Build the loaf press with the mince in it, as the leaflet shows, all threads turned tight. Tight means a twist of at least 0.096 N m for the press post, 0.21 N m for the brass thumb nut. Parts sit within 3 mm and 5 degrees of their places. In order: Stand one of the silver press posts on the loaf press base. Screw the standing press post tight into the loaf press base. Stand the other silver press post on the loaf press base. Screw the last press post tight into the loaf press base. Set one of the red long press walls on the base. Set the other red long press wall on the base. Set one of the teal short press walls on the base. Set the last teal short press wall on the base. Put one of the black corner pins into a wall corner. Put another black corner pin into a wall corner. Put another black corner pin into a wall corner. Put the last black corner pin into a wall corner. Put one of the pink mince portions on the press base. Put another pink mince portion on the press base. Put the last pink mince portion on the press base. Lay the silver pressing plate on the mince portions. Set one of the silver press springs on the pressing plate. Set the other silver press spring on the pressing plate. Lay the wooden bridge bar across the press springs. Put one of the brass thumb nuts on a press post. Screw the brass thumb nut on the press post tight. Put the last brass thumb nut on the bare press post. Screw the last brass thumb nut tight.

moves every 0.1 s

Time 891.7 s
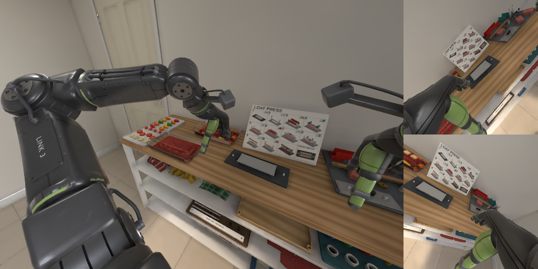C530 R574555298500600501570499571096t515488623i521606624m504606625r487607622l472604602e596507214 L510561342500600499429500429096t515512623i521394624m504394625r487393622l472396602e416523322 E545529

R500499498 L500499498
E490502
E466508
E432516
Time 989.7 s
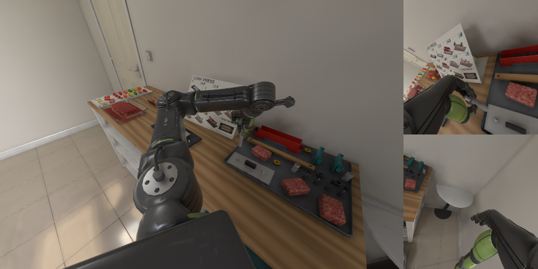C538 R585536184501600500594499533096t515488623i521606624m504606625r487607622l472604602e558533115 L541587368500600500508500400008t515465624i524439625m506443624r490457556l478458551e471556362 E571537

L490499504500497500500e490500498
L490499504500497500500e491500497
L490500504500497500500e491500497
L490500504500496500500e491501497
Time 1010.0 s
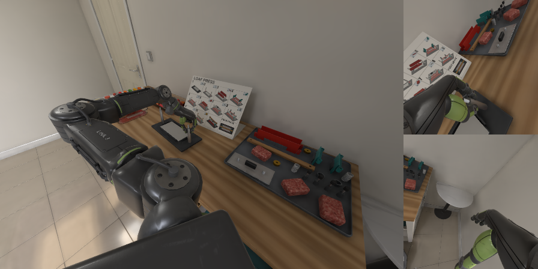C538 R585537184501600500594499533096t515488623i521606624m504606625r487607622l472604602e559533115 L482603393500600501402500482009t516465624i524443625m505441625r490457556l478459551e419550326 E571537

L502501500498554501500
L502500500498548501500
L502500499499539501500
L502500499499525501500
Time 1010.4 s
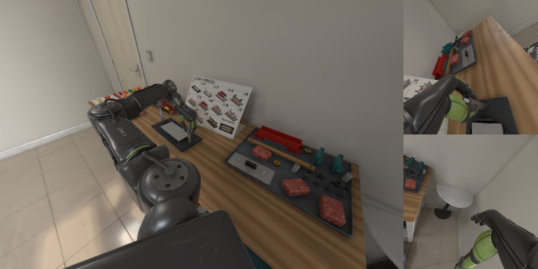C538 R585537184501600500594499533096t515488623i521606624m504606625r487607622l472604602e559533114 L482603393501600501410500544008t516465624i524443625m505441625r490457556l478459551e429556339 E571537

hold
L502500499499503501500
hold
Lt498485494i499508497m500507497
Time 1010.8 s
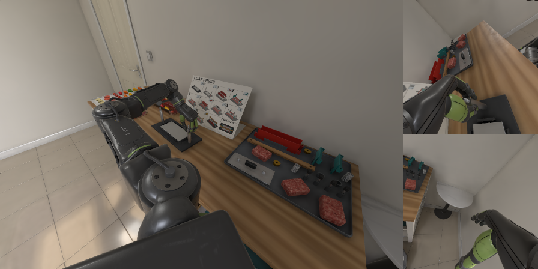C538 R585537184501600500594499533096t515488623i521606624m504606625r487607622l472604602e559533115 L482603393501600501413500548008t516465624i524443625m505441625r490457556l478459551e432556341 E571537

L503500500499499501500t499493498i499504499m500503499
L503500501499498501500t500501500i500499500m500499500
L503500501500497500500t500502500i500497500m500497500
L503500501500496500500t500504500i500495500m500495500
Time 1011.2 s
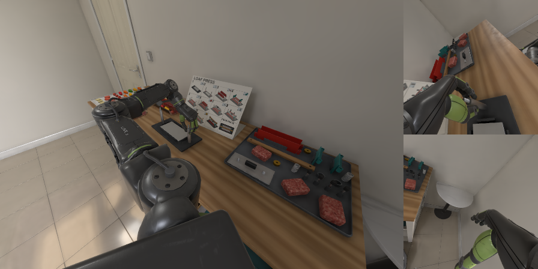C538 R585537184501600500594499533096t515488623i521606624m504606625r487607622l472604602e559533115 L483603394501600501411500545013t516468624i524440625m505439625r490457556l478459551e431556341 E571537

L502500501500488500500t499506500i500491500m500493500r500501502l500501502
L501499500500476500500t499506500i499492500m501495501r500502506l500501503
L500499499501463500500t499503500i500495500r500501504l501503504
L500498499501453500500i500499500r500502504l501501505
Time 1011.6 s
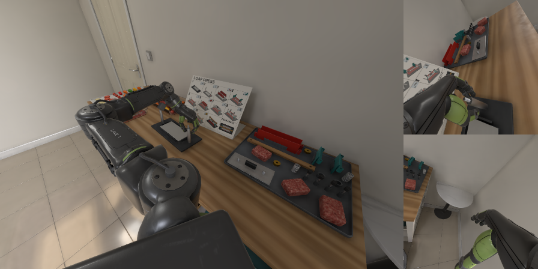C538 R585537184501600500594499533096t515488623i521606624m504606625r487607622l472604602e559533114 L483604394500600501400500505026t515474624i524432625m506433626r490459560l479461555e425555334 E571537

L499497499501449500500i500501500r500501505
L500497499501449499500
L501498499501454499500l500500502
L502498500501461499500r500500502
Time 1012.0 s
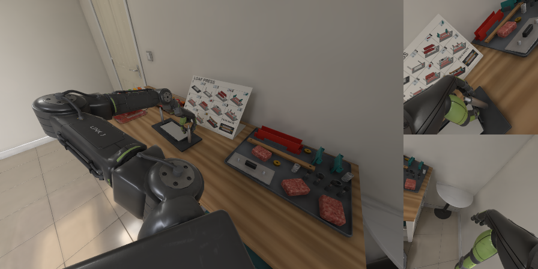C538 R585537184501600500594499533096t515488623i521606624m504606625r487607622l472604602e559533115 L482604394499600500421499438025t515474624i524433625m506433626r490460565l479461559e419543322 E571537

L502497500501465500500
L502497500501468499500
L502498499501471499500e520461500
L502499498500471499500e515478502
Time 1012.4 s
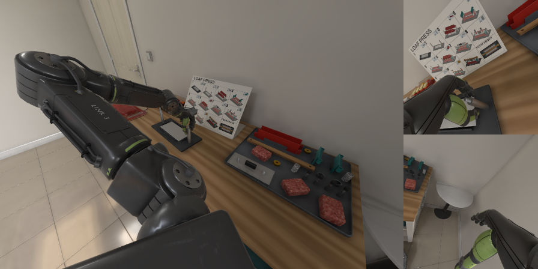C538 R585537184501600500594499533096t515488623i521606624m504606625r487607622l472604602e559533115 L482604393499600500457499410025t515474624i524433625m506433626r490460566l479461559e425523320 E571537

L502499499500470499500
L501499500500467499500
L501499501501461500500
L501499501501454500500
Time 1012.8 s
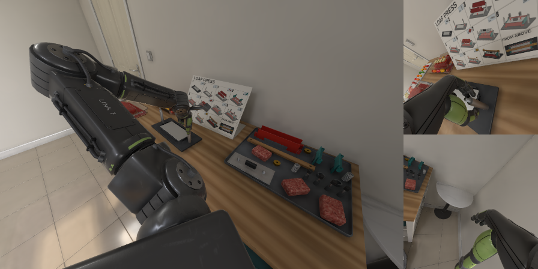C538 R585537184501600500594499533096t515488623i521606624m504606625r487607622l472604602e559533115 L482603393499600500510500400025t515474624i524433625m506433626r490460566l479461559e430520324 E571537

L502499501501449499500
L502500500501447499500
L501500499500446500500
L501500499500446500500t500497500i500503500m500503500
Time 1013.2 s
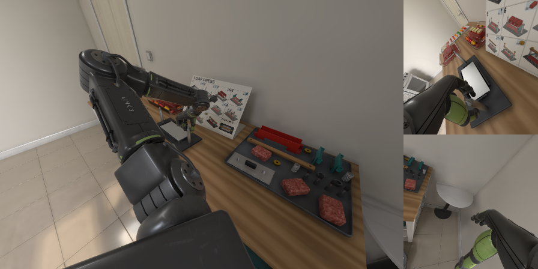C538 R585537184501600500594499533096t515488623i521606624m504606625r487607622l472604602e559533115 L482603393500600500577500436025t515474624i524433625m506433626r490460566l479461559e440524338 E571537

L501501499500452500500t500495500i500505500m500506500
L501501499500462500500t500495500i500505500
L501500498500477500500t500495500i500505500m500506500
Lt500495500i500505500m500506500
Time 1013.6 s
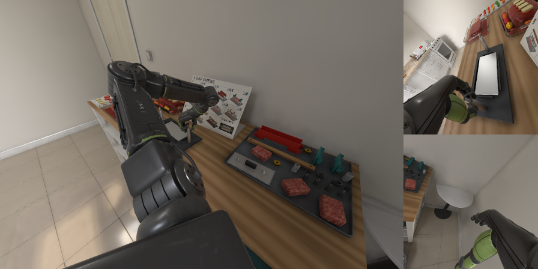C538 R585537184501600500594499533096t515488623i521606624m504606625r487607622l472604602e559533114 L482603393500600500597500478014t515468625i524439626m506440626r490460566l479461559e447531347 E571537

L500499499500509500500t500501500i500506500m500506500
L500499500499524500500t500498499i500502499m500502499
L501499500499538500500t501490497i499504498m500503497r500499499
L501499500499548500500t501482494i499506497m500505496r500500497l500500497
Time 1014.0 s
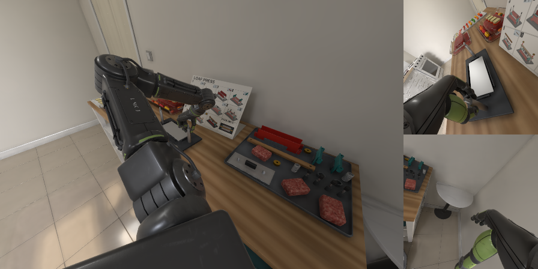C538 R585537184501600500594499533096t515488623i521606624m504606625r487607622l472604602e559533115 L482604393500600499580500440011t516468624i524442625m506442625r490460566l479461559e444527342 E571537

L501498500500554500500t501479493i498508497m500508496l501500497
L500498500500555500500r500500497
L500498500499554500500t501481494r500500497l501499498
L500498500499553501500r500500497l501499498
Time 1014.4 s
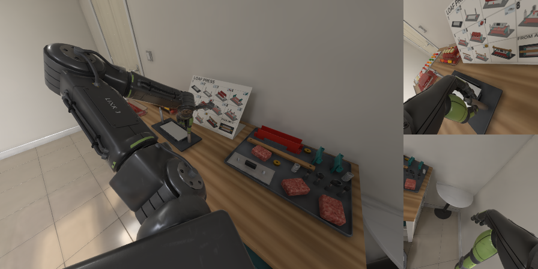C538 R585537184501600500594499533096t515488623i521606624m504606625r487607622l472604602e559533115 L482604393500600499513499401010t516466624i524441625m507442625r490460562l479460555e432521328 E571537

L500498500500546501500r500500497l500500498e483499477
L501499500500537500500r500500497l500500498
L501499501500530500500e499495493
L500499501500527500500i499509497m499509496r500499498l500499498e493506495
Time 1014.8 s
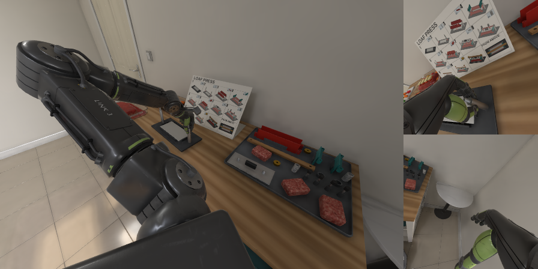C538 R585537184501600500594499533096t515488623i521606624m504606625r487607622l472604602e559533115 L482604393499600500460500408010t516466624i524441625m507442625r491460559l479460553e428519321 E571537

L500499502500526500500t500484494i499508497m499508496e479530496
L500500502499528500500t500483494i498509497m499509496r499499498
L500500501499531501500t499482494r499499499l500499499
L501500501499534501500m500507497
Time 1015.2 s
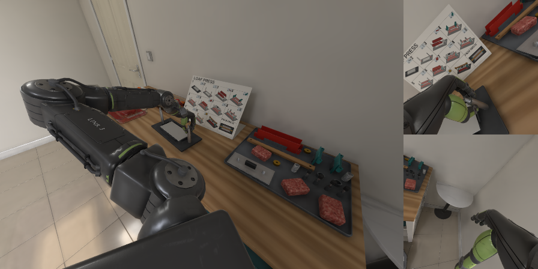C538 R585537184501600500594499533096t515488623i521606624m504606625r487607622l472604602e559533115 L482603394499600501425500434009t517466624i524441625m506443625r490459557l478459551e420535321 E571537

L501501501499538501500r500499499
L501502501498546501500
L502502500498553501500
L502502500498556501500
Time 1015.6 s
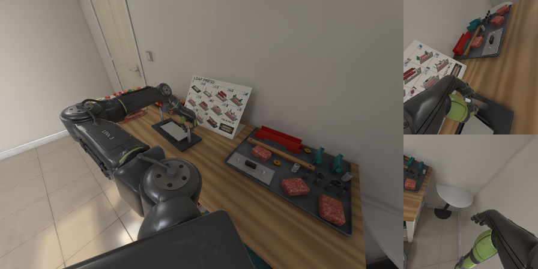C538 R585537184501600500594499533096t515488623i521606624m504606625r487607622l472604602e559533115 L482603394500600501400500499009t517466624i524441625m506443625r490458556l478458551e421552330 E571537

L502502499498552501500
L502502499498544501500
L502502499498532501500
L502501499499517501500
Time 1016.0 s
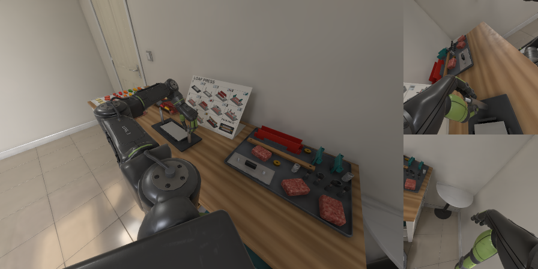C538 R585537184501600500594499533096t515488623i521606624m504606625r487607622l472604602e559533115 L483603394502600501415501552009t516466624i524441625m506443625r490458556l478458551e432556342 E571537

hold
hold
Lt498482493r500499499
L501499500500500500500
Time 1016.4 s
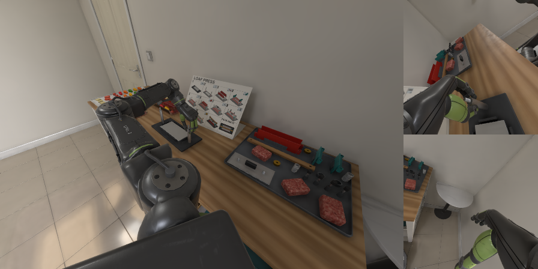C538 R585537184501600500594499533096t515488623i521606624m504606625r487607622l472604602e559533115 L483603394502600501416501553009t516466624i524441625m506443625r490458556l478458551e433556343 E571537

hold
hold
hold
L501499500500500500500
hold
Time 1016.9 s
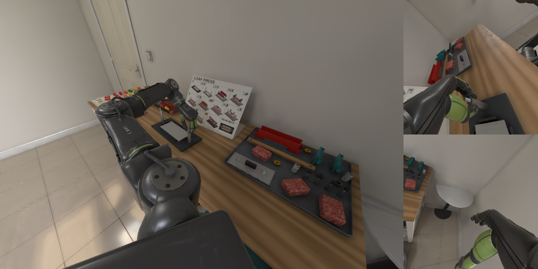C538 R585537184501600500594499533096t515488623i521606624m504606625r487607622l472604602e559533115 L483603394502600502416501553009t516466624i524441625m506442625r490457556l478458551e433556342 E571537

hold
hold
L502501499499499502500t498486495i499508497m499506497
L502502499499498503500t499495498i499503499m500502499
L502502499499497502500t500501500i500499500m500499500
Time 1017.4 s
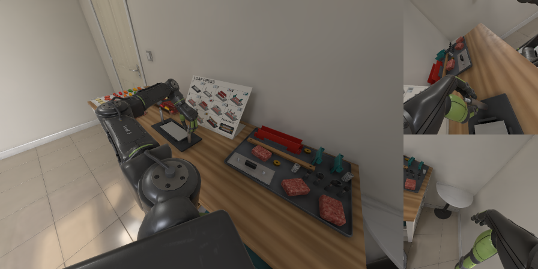C538 R585537184501600500594499533096t515488623i521606624m504606625r487607622l472604602e559533115 L483603394501600501415500552010t515467624i524441625m506443625r490457556l478458551e433556343 E571537

L502501500500494501500t501502500i500496500m501497500
L501501500500484500500t501504500i500494500m500494500
L500500500500472500500t500506500i500492500m500490500r500502503l500500502
L500499499501459500500t499505500i500495500m500493500r500502506l500501504
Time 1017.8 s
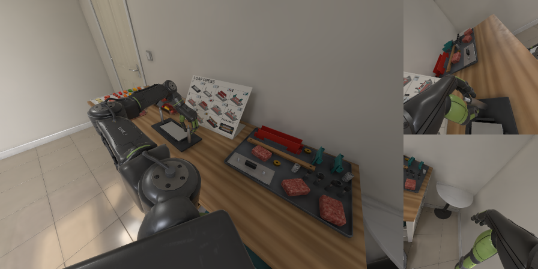C538 R585537184501600500594499533096t515488623i521606624m504606625r487607622l472604602e559533114 L483604394500600500405500531020t516471624i524435625m506436625r490458556l478458551e428555338 E571537

L500498499501451500500t499502500r500501505l501502506
L500497499502448499500r500500503l500501504
L500497499502449499500r500500502
L501497499502455499500r500500502l500500502
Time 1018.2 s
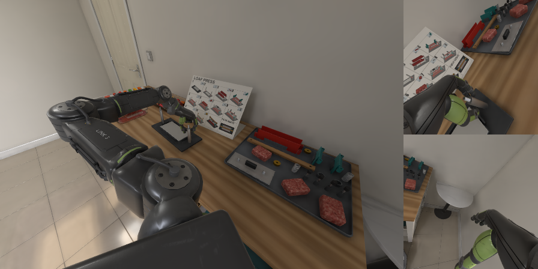C538 R585537184501600500594499533096t515488623i521606624m504606625r487607622l472604602e559533115 L482604394499600500406499466026t515473624i524433625m507433625r490459561l478460557e419547324 E571537

L502497500501461499500r500500502e506450486
L502498500501465499500r500500502
L502498500501470499500r500500502
L502498499501473499500r500500502l500501501e524459501
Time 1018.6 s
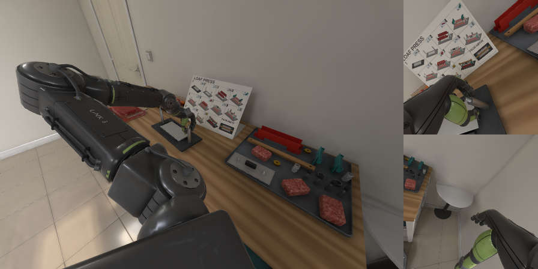C538 R585537184501600500594499533096t515488623i521606624m504606625r487607622l472604602e559533115 L482604394499600500443500418026t515473624i524433625m507433625r490459564l478460558e425525320 E571537

L502499498500473499500e513481502
L502499499500471499500e500504503
L501499501500469499500
L500499501501462499500l501500500
